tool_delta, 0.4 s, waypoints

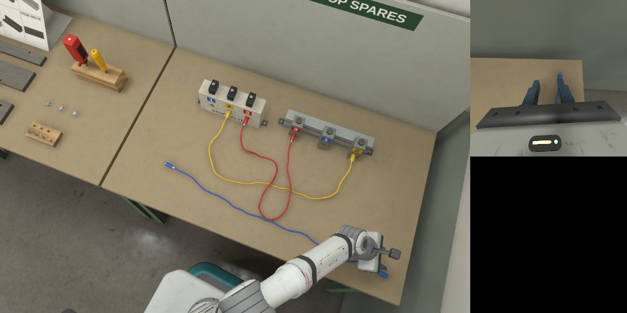R 452 1159 100, 64 75 -16, -25 0 -97, 36. Camera 1250, 0 93 36, 100 0 0

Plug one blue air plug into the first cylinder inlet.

R496526528483500519500
